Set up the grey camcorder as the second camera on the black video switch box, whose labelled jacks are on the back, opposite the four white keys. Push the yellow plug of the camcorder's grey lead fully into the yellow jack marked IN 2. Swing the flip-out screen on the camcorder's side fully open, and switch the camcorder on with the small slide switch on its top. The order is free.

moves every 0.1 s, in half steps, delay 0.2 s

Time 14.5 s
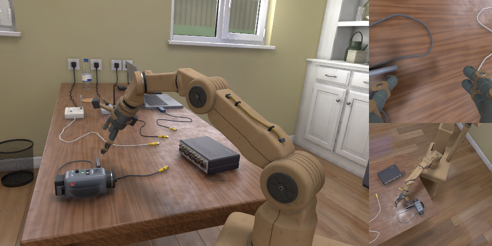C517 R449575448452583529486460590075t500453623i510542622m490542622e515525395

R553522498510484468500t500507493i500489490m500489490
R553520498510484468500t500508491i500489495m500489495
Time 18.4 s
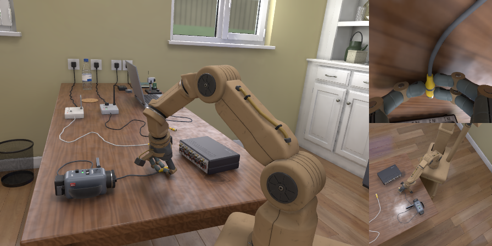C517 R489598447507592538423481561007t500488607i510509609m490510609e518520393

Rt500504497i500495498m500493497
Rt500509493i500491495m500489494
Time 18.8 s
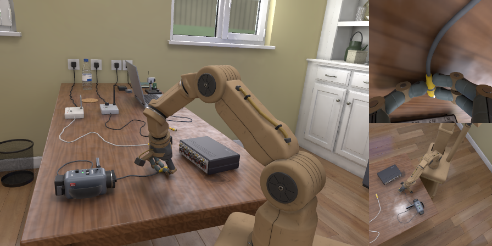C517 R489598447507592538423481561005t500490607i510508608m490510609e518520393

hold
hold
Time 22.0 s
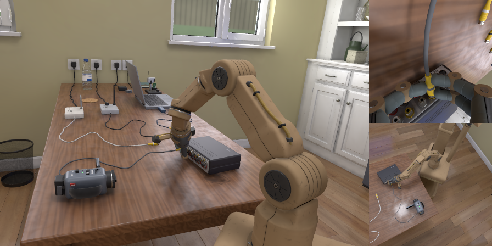C517 R503589470504577563467441574004t500489607i510507609m490510609e526516396

R498500501
R496500499t500510493i500494496m500490494
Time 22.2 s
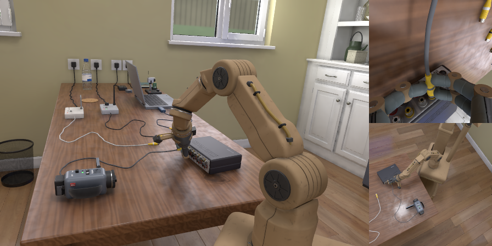C517 R503589470504577563467441574004t500489608i510507609m490510609e527516397

R495500497t500508494i500495497m500491495
hold
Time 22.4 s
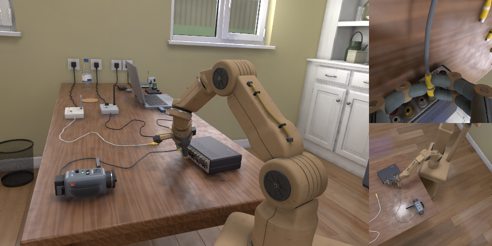C517 R503589470504577563468441574004t500489608i510507609m490510609e526517396

hold
Rt500509494
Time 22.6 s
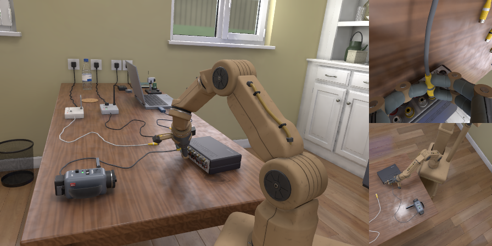C517 R503589469504577564467441574005t500489608i510507609m490509609e526516396

hold
Rt500507495i500496498m500493496
Rt500502499i500499500m500498499
Rt500499500i500501500m500501500
Rt500498500i500501500
R498500501t500498500i500502499m500503500
Rt500497500i500502499m500503500
Rt500494500i500507500m500506500
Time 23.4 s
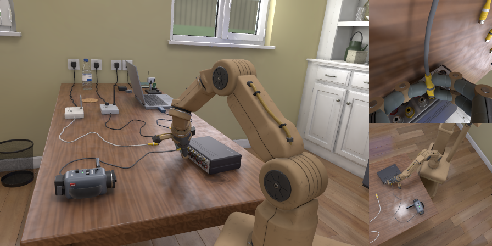C517 R503589469504577564467441574007t500488608i510508609m490510609e526516396

Rt500490501i500513501m500510500
Rt500486501i500517501m500515500
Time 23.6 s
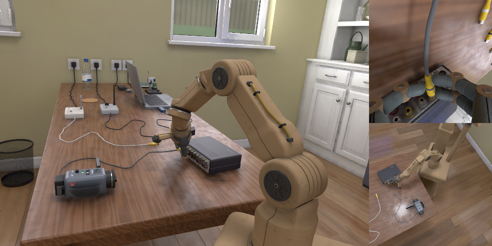C517 R503589469504577564467441574010t500486608i510509608m490512609e526516396

Rt500484503i500519503m500517503
Rt500484507i500519509m500519509
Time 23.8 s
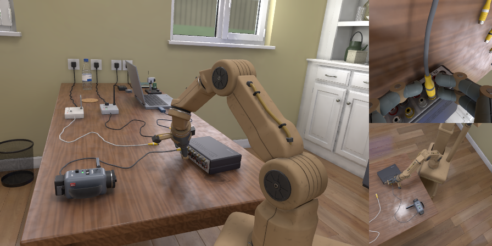C517 R503589469504577564467441574023t500480608i510517609m490518609e526516396

Rt500482513i500519513m500515512
Rt500482511i500518510m500514509
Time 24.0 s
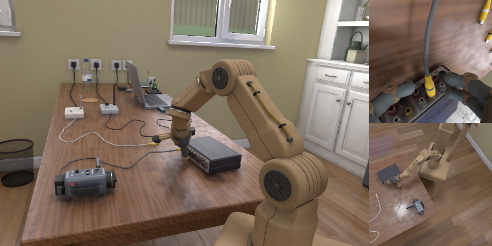C517 R503589469504577564467441574044t500470610i510528611m490528611e526516396

Rt500482506i500514505m500517505
Rt500483502i500515502m500520503
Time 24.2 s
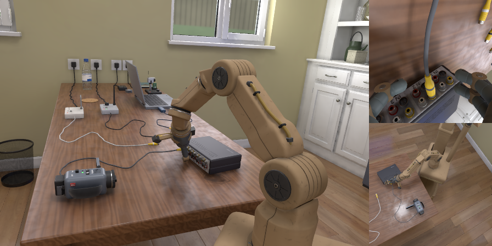C517 R503589469504577564467441574067t500459619i510541620m490540620e526516396

Rt500481500i500511501m500516501
Rt500477497i500510500
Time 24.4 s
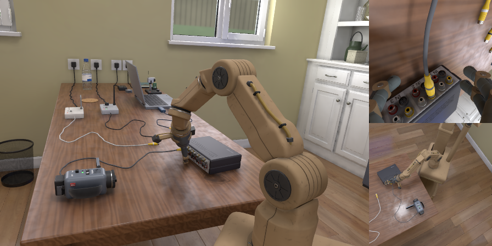C517 R503588469504577564467441574081t500455623i510550623m490550623e526516396

Rt500472491
Rt500469488
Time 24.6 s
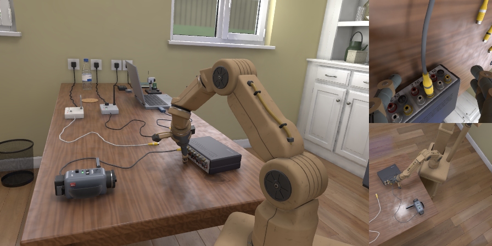C517 R502587469503577564467441574091t500455627i510559624m490562623e526516396

Rt500467486
R502514499t500467485
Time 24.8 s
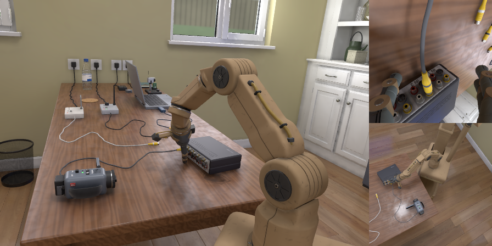C517 R502587469503577564467441574094t500454628i510563623m490563623e526516396

R500510494t500465484
R499502488t500465482
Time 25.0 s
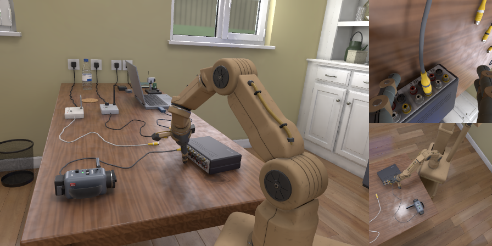C517 R502587469503577564467441574096t500452627i510563623m490563623e526516396

R493488481t500467482
R487470475501500502500t500475484
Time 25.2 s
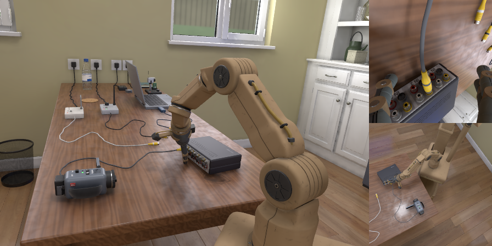C517 R502586468503577563467441574104t500444625i510563623m490563623e527515395

R486438479501498504500t500498499
R490416488499496504500t500515510
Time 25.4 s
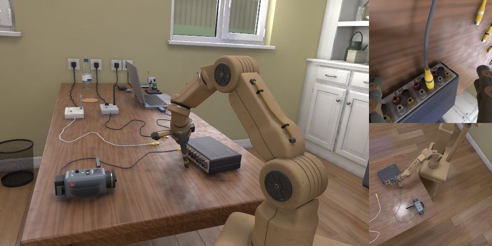C517 R501584465504578563467441574106t500420613i510563623m490563623e527512392

R490412493500496506500t500518512
R490416494500496506500t500514508
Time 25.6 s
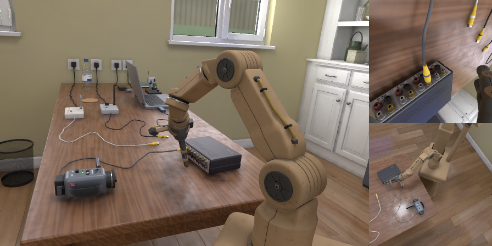C517 R500576463502577563467441574106t500419612i510563623m490563623e529509388

R493430496499496504500
R493446498499496502500
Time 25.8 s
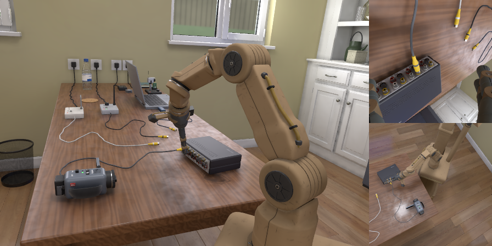C517 R499566462499577563468440573106t500431620i510563623m490563623e531506386

R496470499
hold
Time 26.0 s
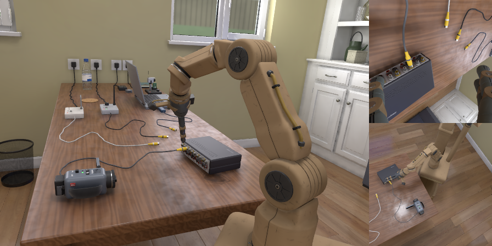C517 R498559462497578563467440573106t500436622i510563623m490563623e532505384

hold
hold
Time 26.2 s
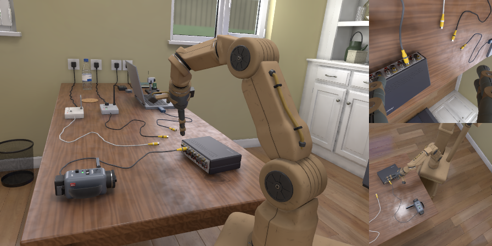C517 R498556461496578562467440573106t500436622i510563623m490563623e532505384

hold
hold
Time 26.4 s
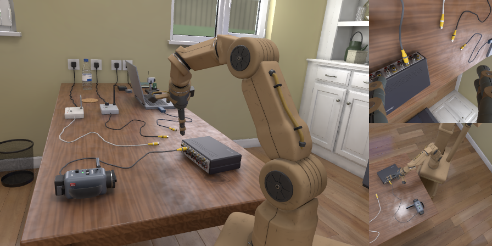C517 R498556461496578563467440573106t500436622i510563623m490563623e532505384

hold
hold
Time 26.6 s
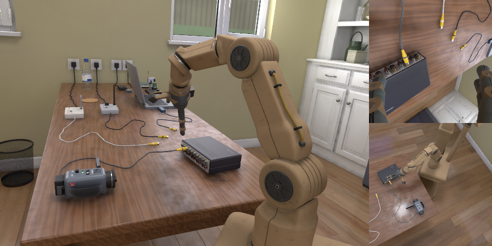C517 R498556461496578563467440573106t500436622i510563623m490563623e532505384

hold
hold
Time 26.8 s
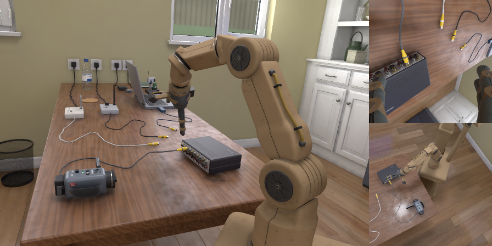C517 R498556461496578563467440573106t500436622i510563623m490563623e532505384

hold
hold
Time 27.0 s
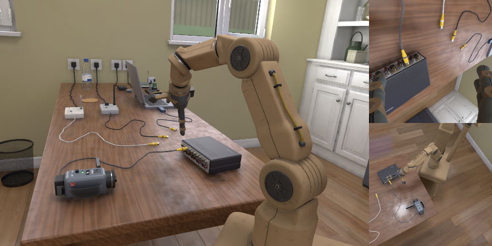C517 R498556461496578563467440573106t500436622i510563623m490563623e532505384

done
